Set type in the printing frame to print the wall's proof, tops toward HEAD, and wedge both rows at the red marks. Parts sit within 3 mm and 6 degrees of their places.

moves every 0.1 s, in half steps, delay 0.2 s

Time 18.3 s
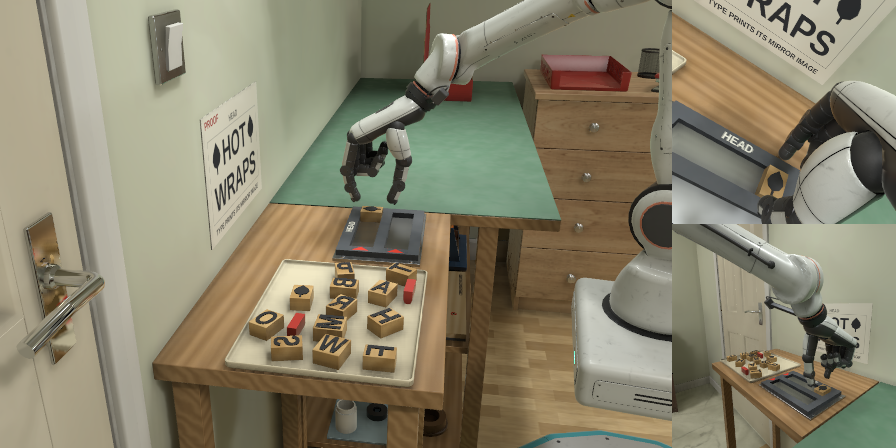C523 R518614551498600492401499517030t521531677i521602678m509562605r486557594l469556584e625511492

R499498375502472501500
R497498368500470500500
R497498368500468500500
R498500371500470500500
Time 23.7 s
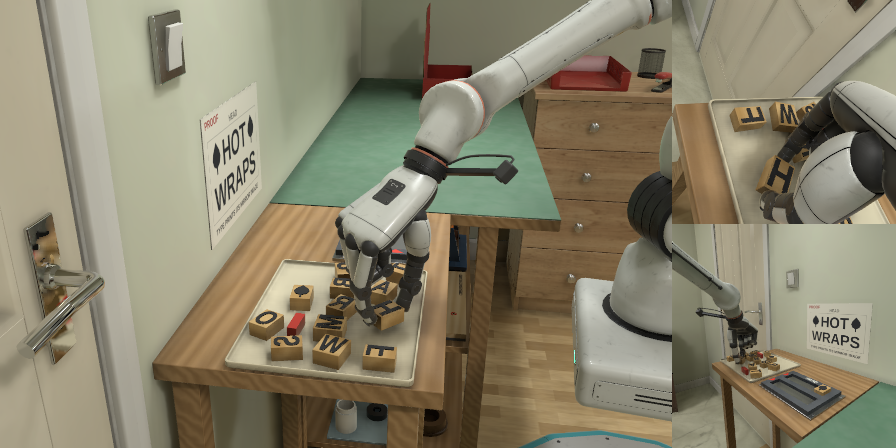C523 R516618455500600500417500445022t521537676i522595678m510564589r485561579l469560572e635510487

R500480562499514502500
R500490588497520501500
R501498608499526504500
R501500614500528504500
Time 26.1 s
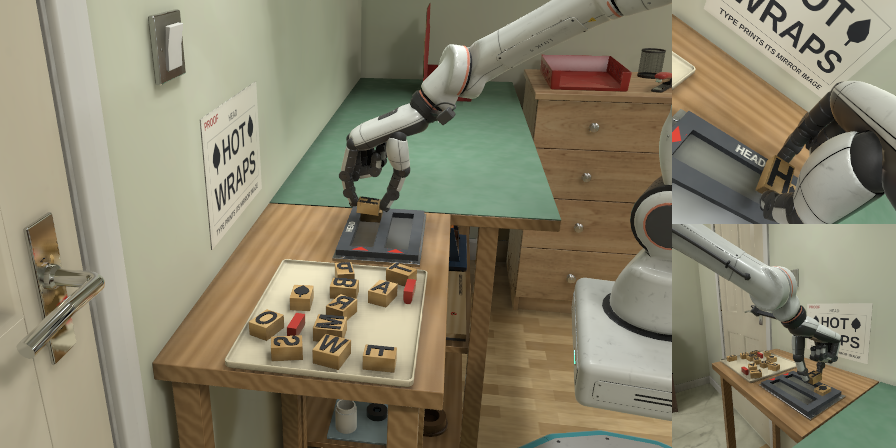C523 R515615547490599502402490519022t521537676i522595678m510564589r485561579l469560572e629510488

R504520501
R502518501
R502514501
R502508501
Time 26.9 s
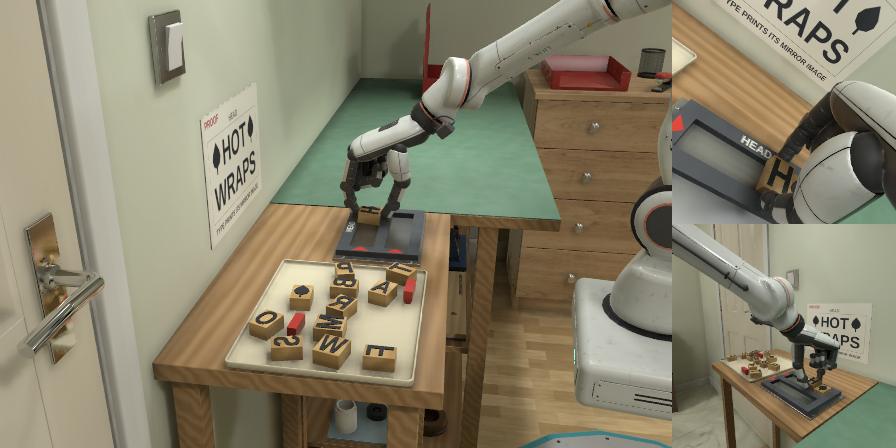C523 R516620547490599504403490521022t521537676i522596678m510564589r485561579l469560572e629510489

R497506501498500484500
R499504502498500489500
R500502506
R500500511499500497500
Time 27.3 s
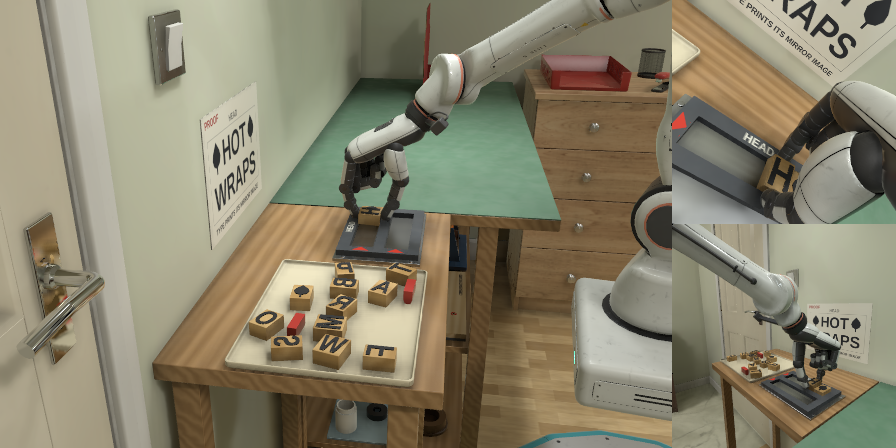C523 R516621547499600503402498521021t521538676i521597678m510564589r485561579l469560572e625510491

hold
hold
hold
Rt500503499i500495499
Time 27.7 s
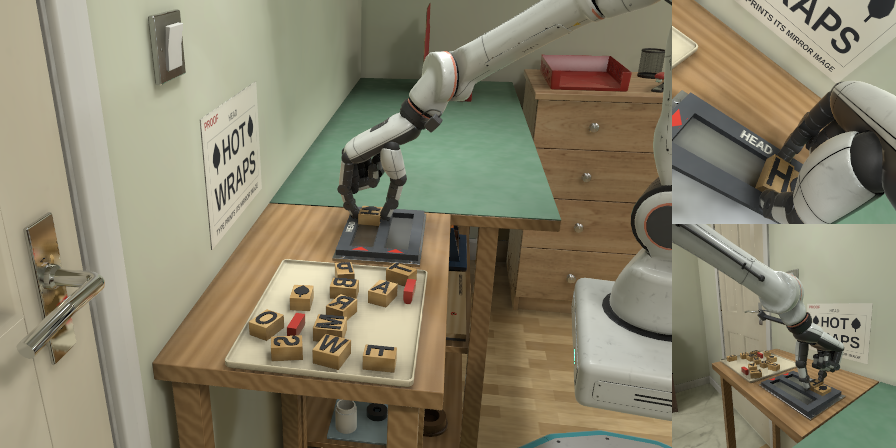C523 R516621549501600502402500521021t522537676i522596678m510564589r485561579l469560572e624511492

Rt500501500i500500501
Rt500499500i500501500
Rt500498500i500501500
Rt500498500i500502499
Rt500497500i500503500
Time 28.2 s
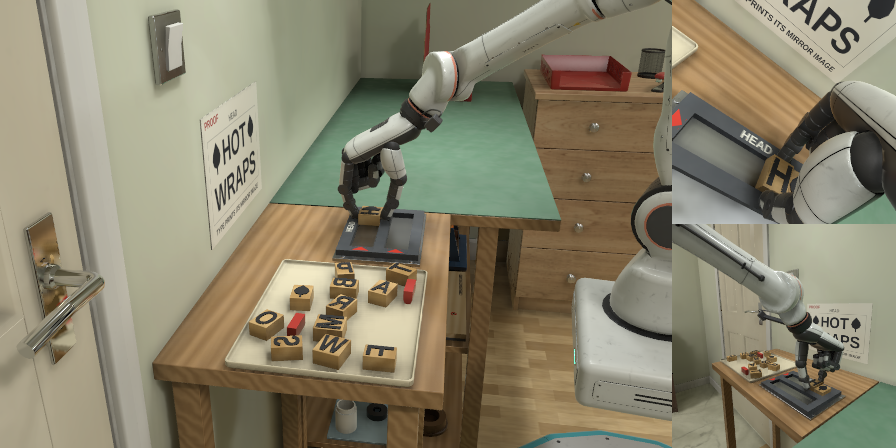C523 R516621549501600502402500521024t522536677i521598679m510564589r485561579l469560572e624511492

Rt500496500i500504500m500498506r500498505l501497503
Rm500499508l500498504
Rm499500508r500498510l501497508
Rm499500508l501499505
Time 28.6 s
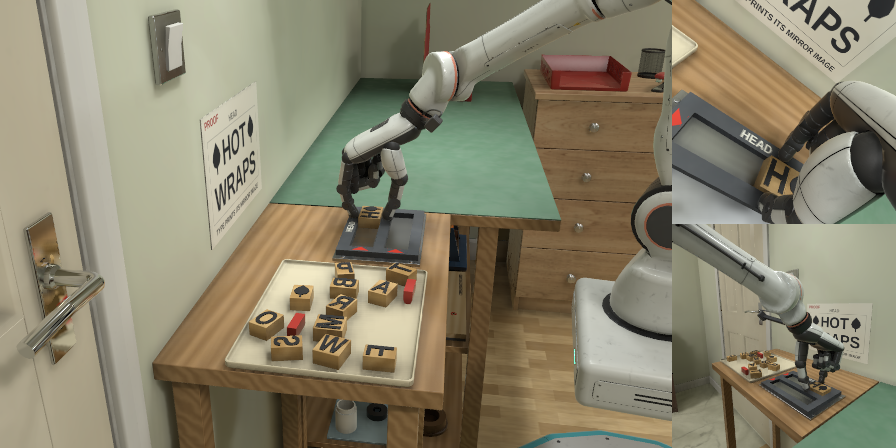C523 R516621549501600502402500521028t522532677i521601678m510563593r485559582l469558574e624511492

R502494501m500499507r500501505
R502488501m500499505r500500503l501500502
R500478500m500500503l500500502
R500472500r500499502l500500502
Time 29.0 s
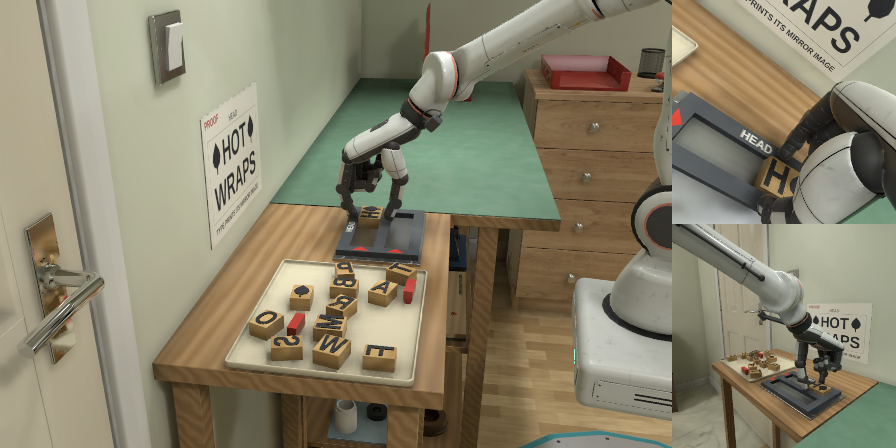C523 R516620549501600502402500521030t522531677i521603678m509562603r486559591l469556580e625511492

R500476500r500499502l500500502
R502486501m500500501
hold
Rl501499501
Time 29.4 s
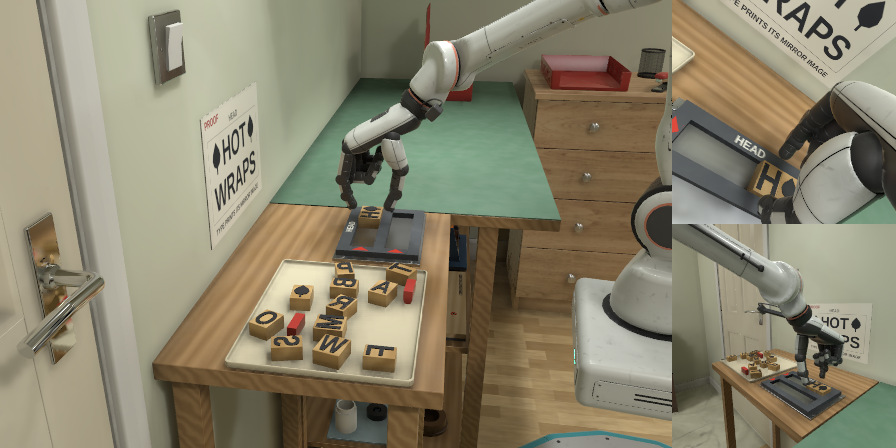C523 R516616549500600502402500521030t522531677i521603678m509562605r486557594l469556583e626510490

hold
hold
R494490487500496500500
R488484470500490500500
R477486444500480500500
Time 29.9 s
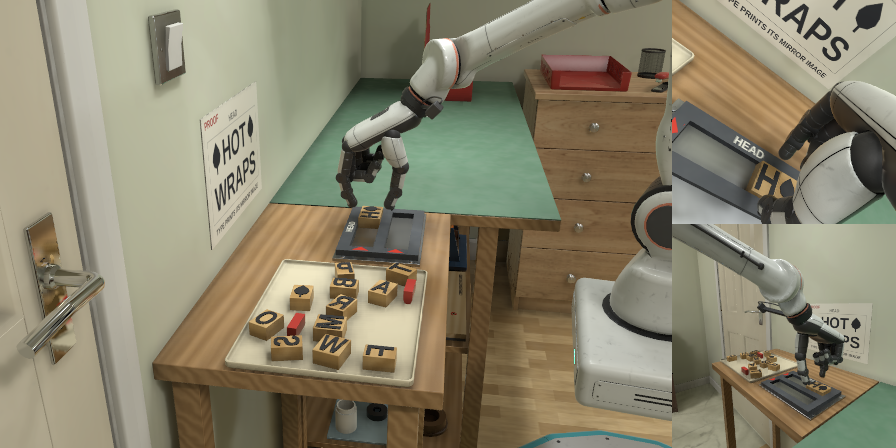C523 R515615548501600502402500520030t522531677i521603678m509562605r486557594l470555584e626510490

R464494422500470500500
R457498404498464499500
R455498399497462501500
R452498396497462501500
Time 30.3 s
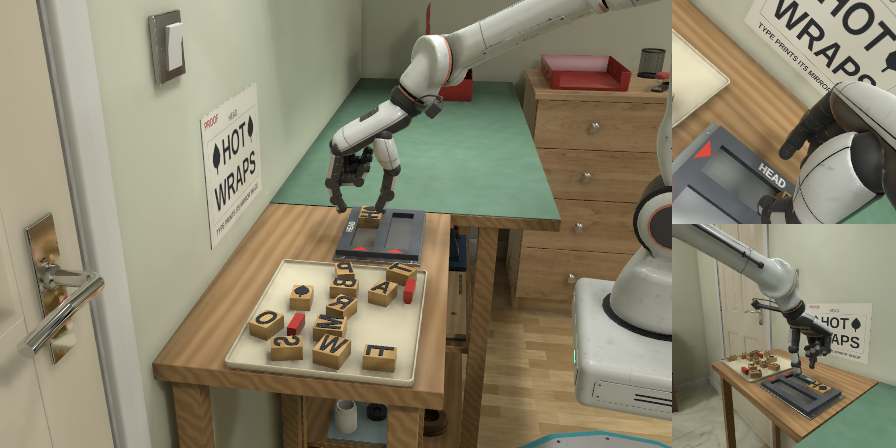C523 R508613532501600503400501500030t522531677i521603678m509562605r486557594l470555584e625510490

R453498394497462501500
R453500394496462500500
R453500394495462502500
R452500396495462502500
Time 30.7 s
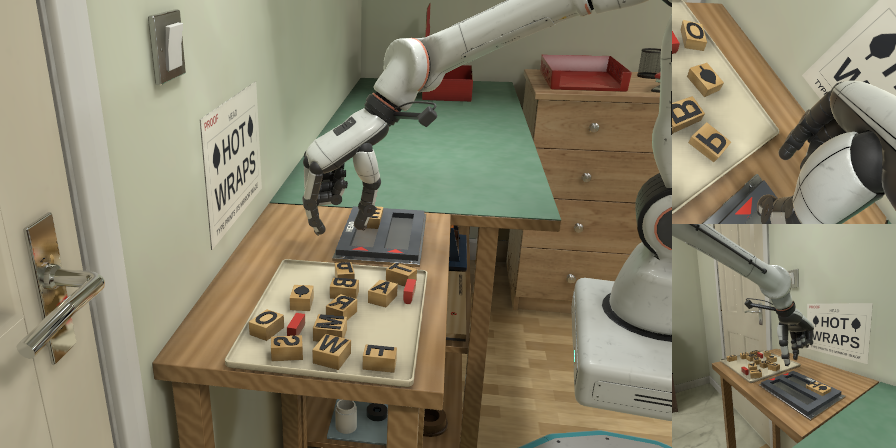C523 R498613509501600503404502471030t522531677i521603678m509562605r486557594l470555584e619511491

R454498397495460502500
R454498397496462500500
R453498394496462500500
R452500396497462501500
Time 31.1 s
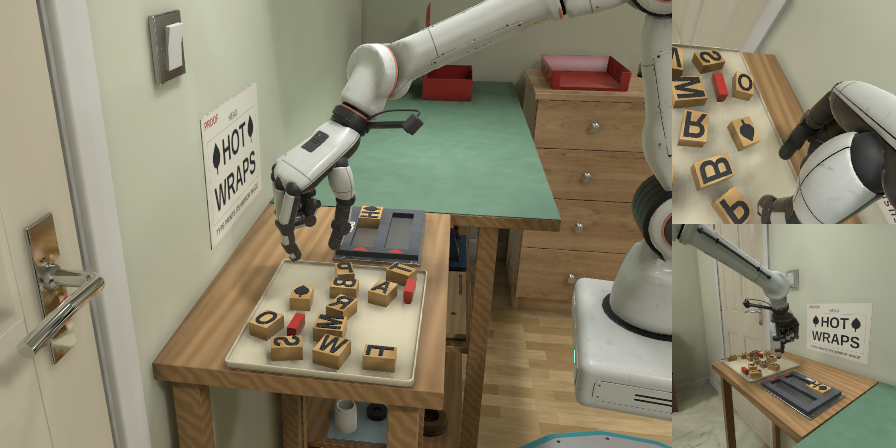C523 R488613487501600502417501445030t522531677i521603678m509562605r486557594l470555584e608513491

R453500398497462503500
R456502402495464502500
R462504410496468500500
R471508435496478500500
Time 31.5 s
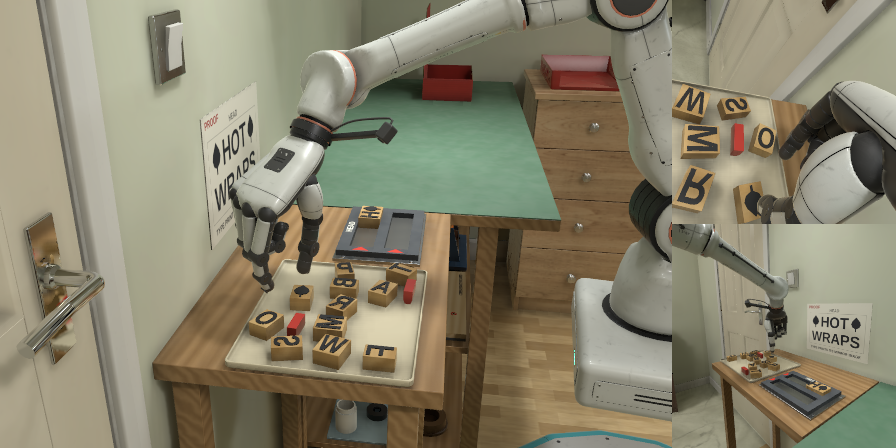C523 R478614464500600502435501424030t522531677i521603678m509562605r486557594l470555584e594519488

R483508461497486501500
R493504484
R499500497497498503500
hold
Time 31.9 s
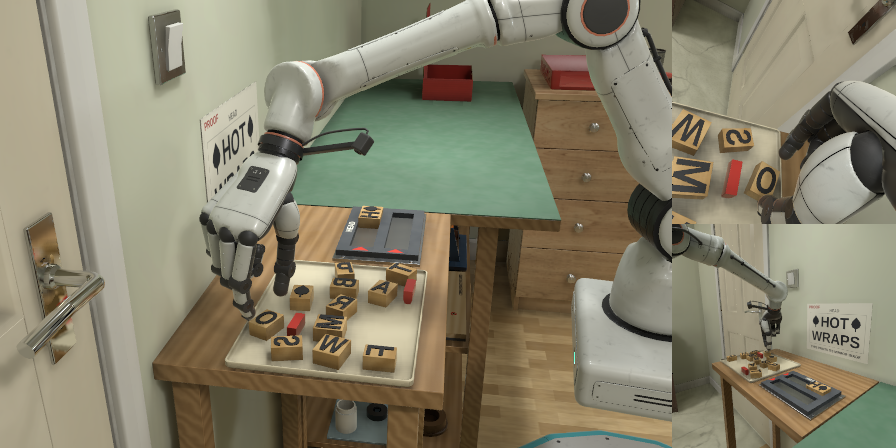C523 R473615454501600501445501416030t522531677i521603678m509562605r486557594l470555584e586523486

R501498503
R502498501
R506506502500502500500
R507514503
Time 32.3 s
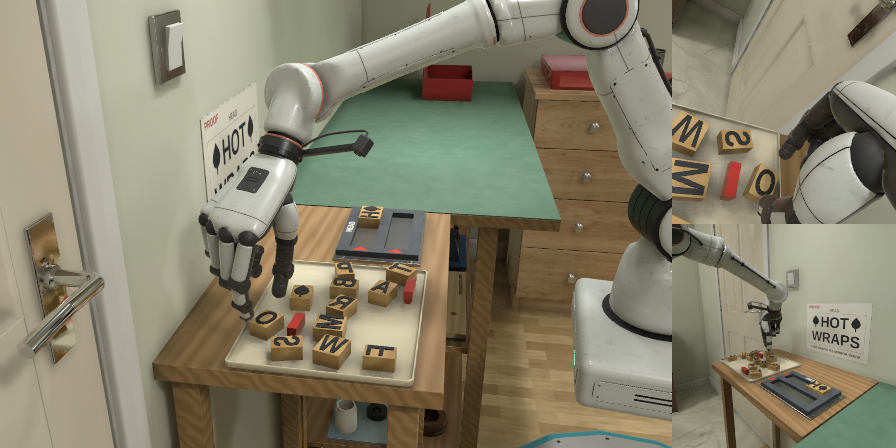C523 R473615454500600500445500416030t522531677i521603678m509562605r486557594l470555584e586523486

R506520500500502500500
R504524500
R504522501
R502516501
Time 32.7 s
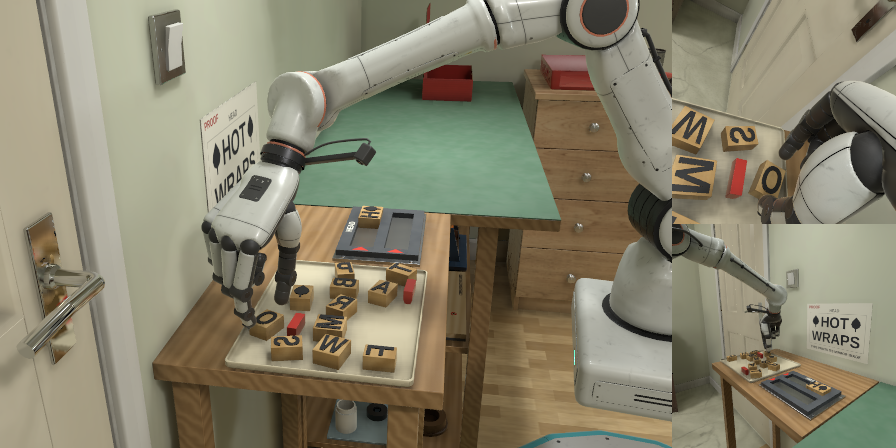C523 R474620454500600500444500417030t522531677i521603678m509562605r486557594l470555584e586523486

R501508503
R502506501
hold
hold
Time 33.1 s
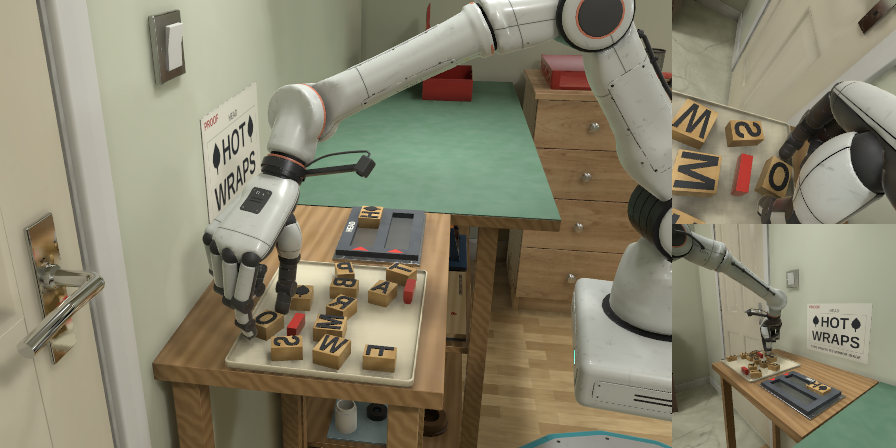C523 R474623454500600500444500417030t522531677i521603678m509562605r486557594l470555584e585523486

hold
Rt500505500i500494500
Rt500510500
Rt500504500i500494500
Rt500504500i500493500
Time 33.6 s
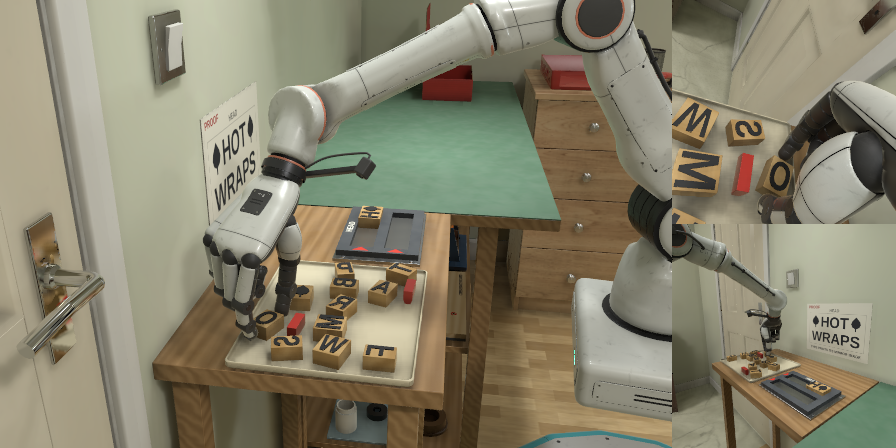C523 R474623454500600500444500417023t522536677i522599678m509562605r486557594l470555584e585523486

Rt499501500i500495499m500500499r500500499
Rt500506499i501493498m500500496r500500496l501501497
Rt501508498i501493498m500499495l501501496
Rt501510498i501492498m500500495r500500496l501501496
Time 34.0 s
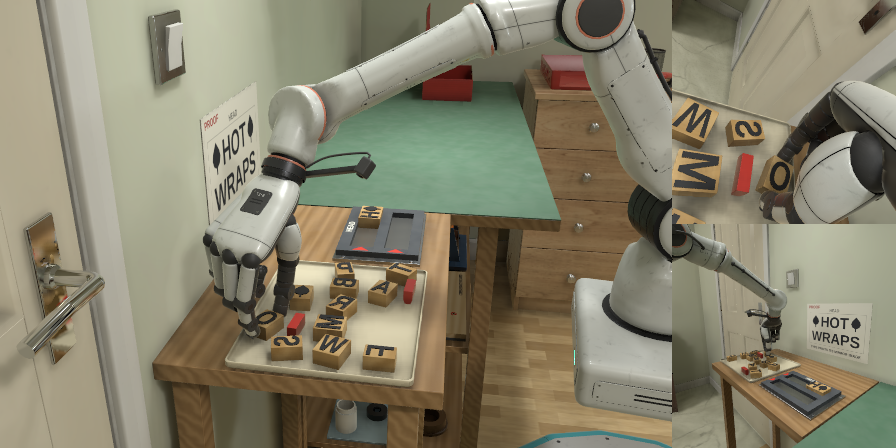C523 R474623454500600500444500417021t521536677i522596678m509562604r486557593l470556583e585523486

Rm500500495r500500496l501501496
Rt500508498m500500496r500500496
Rm500500496r500501496l500501497
Rm500500496r500501496l500501497
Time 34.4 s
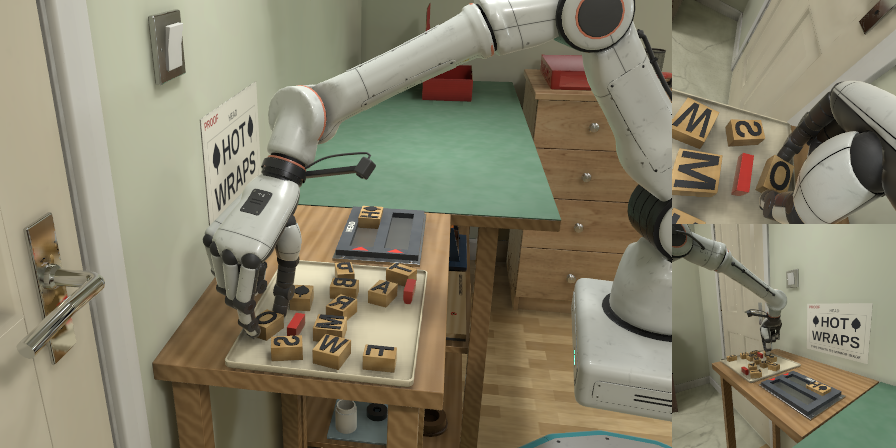C523 R474623454500600500444500417020t522537677i522596678m509561597r486557587l470557578e585523486

Rm500500496r500501496l500501497
R504496501m500501496r500501496l500501497
hold
Rt501508499m500502498r499502498l500501498
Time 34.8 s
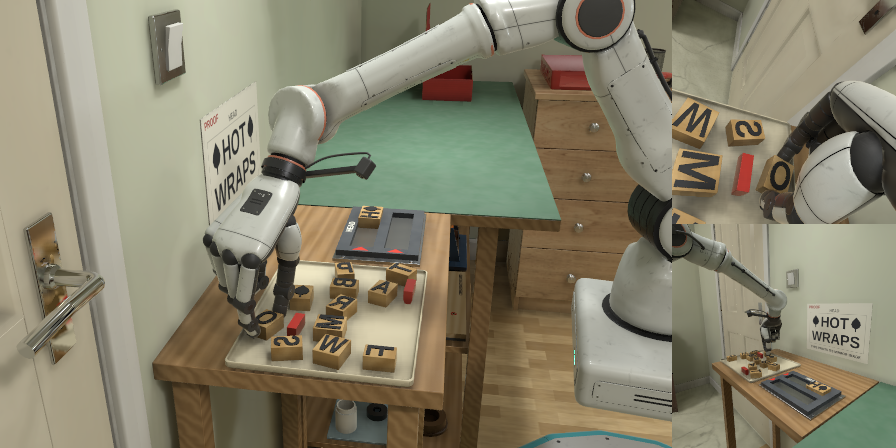C523 R474623454500600500444500417020t521537676i522596678m509562592r486558582l469558574e585523486

hold
hold
R502488501m500500499r500502499
R502478501
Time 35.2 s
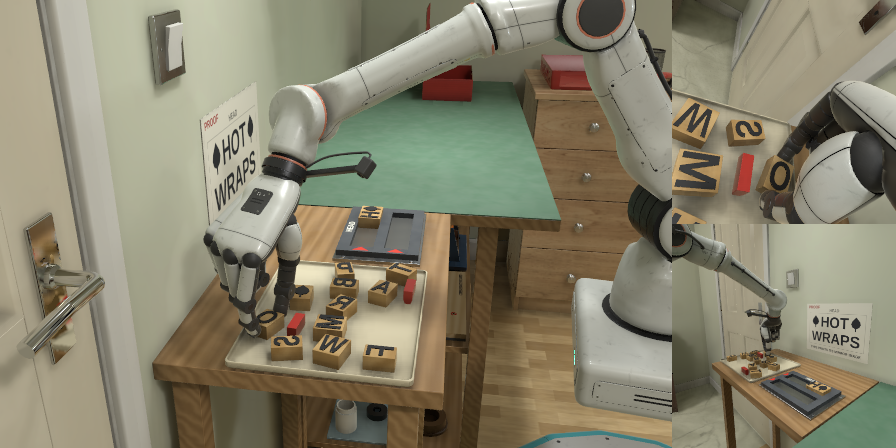C523 R474623454500600500444500417021t522537677i522596678m509564590r485560580l469559572e585523486

R502466501
R503460503
R509462514498504499500
R516470532498512499500
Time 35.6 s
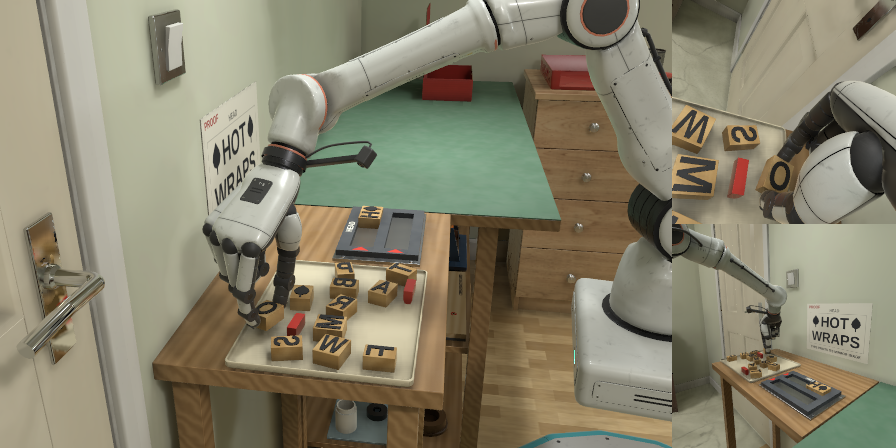C523 R474617454500600500444500417021t522537677i522596678m509564589r486561580l469559572e587522486

R529480558497522501500
R541490582499532502500
R549494600499540502500
R552498606497542501500
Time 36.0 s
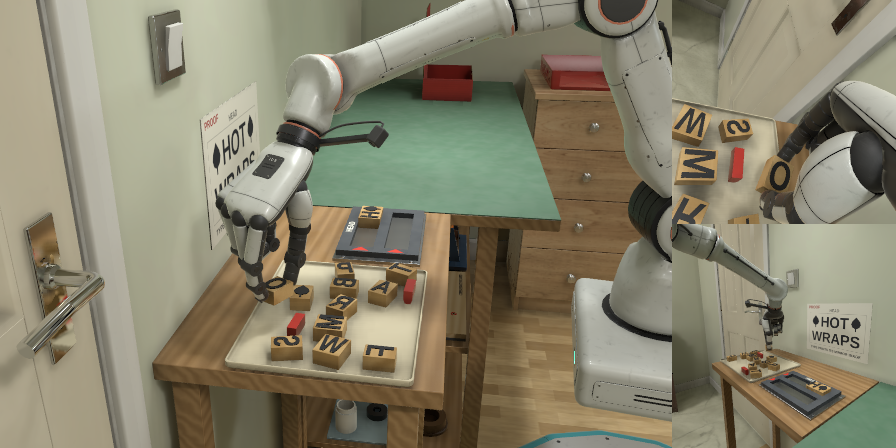C523 R479613466499600499432498427021t522537677i522596678m509564589r486561580l469559572e597517489

R553498608497542501500
R553500608500542500500
R555498609502544501500
R555500609502544501500
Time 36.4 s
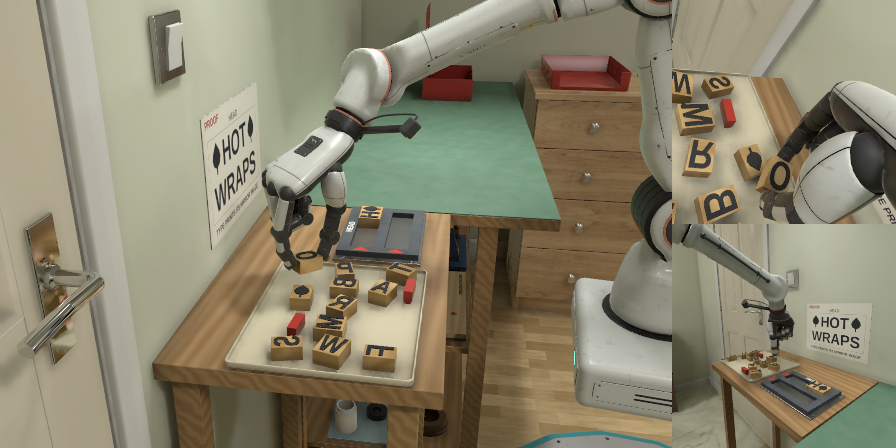C523 R490613489497600496412495452021t522537677i522596678m509564589r486561580l469559572e613512491

R553498606502542501500
R553500606502542501500
R553500608502544501500
R552502606504542501500
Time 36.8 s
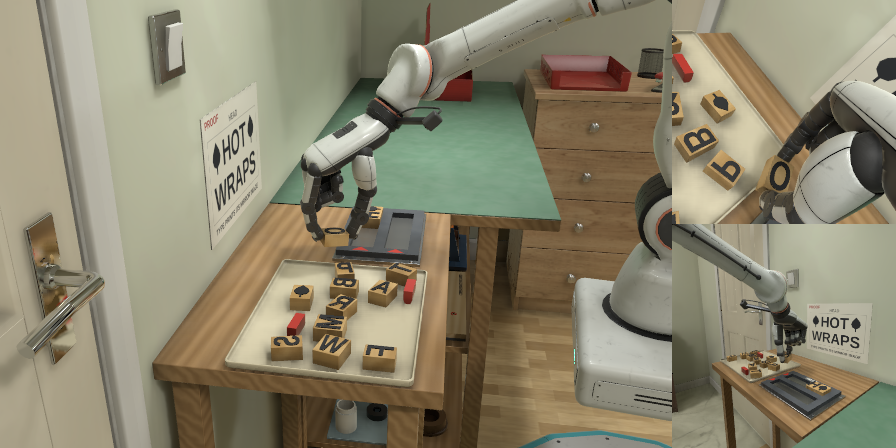C523 R501612512494600496402493483021t522537677i522596678m509564589r486561580l469559572e625510489

R549504600504540501500
R544508592504536500500
R532510566503526499500
R520510542503516499500
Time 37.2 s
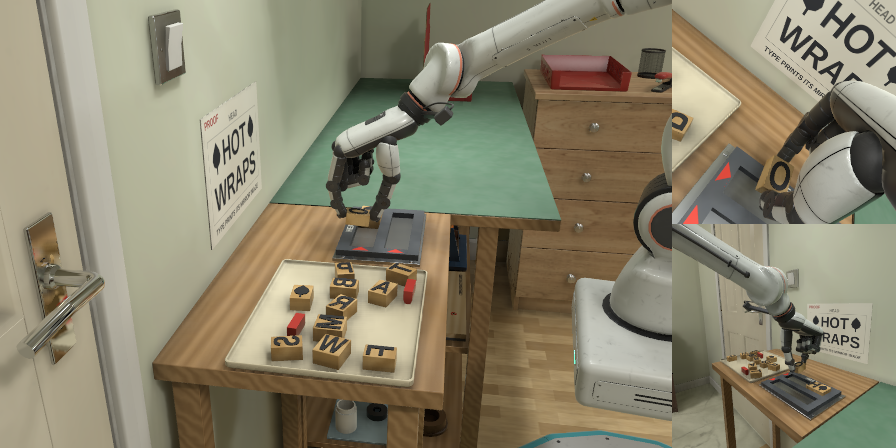C523 R511613534491600498401491513021t522537677i522596678m509564589r486561580l469559572e631510487

R510506519503508499500
hold
hold
R500500500503500499500
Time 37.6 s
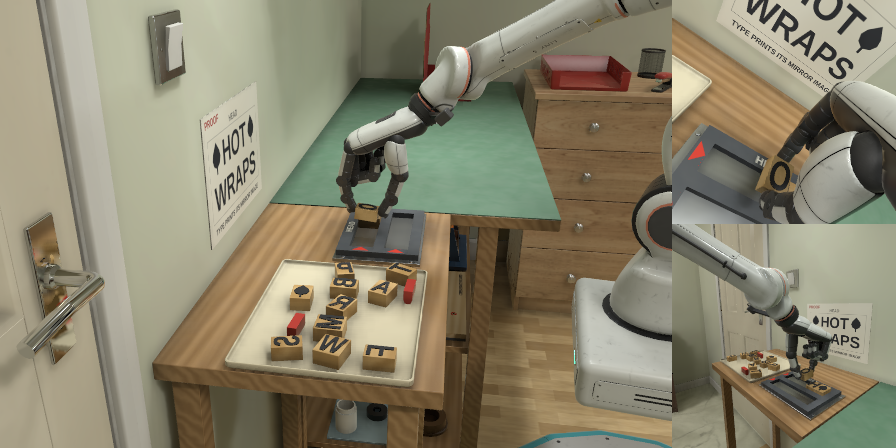C523 R514615539491600499403491521021t522537677i522596678m509564589r486561580l469559572e631510487

R500500500503500499500
hold
hold
hold
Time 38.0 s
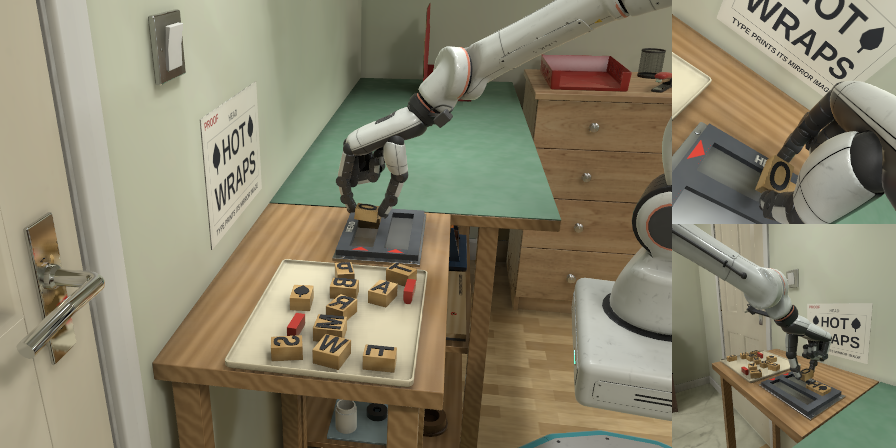C523 R514615539492600501403492521021t522537677i522596678m509564589r486561580l469559572e631510487

hold
hold
R500500500
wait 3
R501506503501500498500
R500516504501500496500
R499520502
R502518501
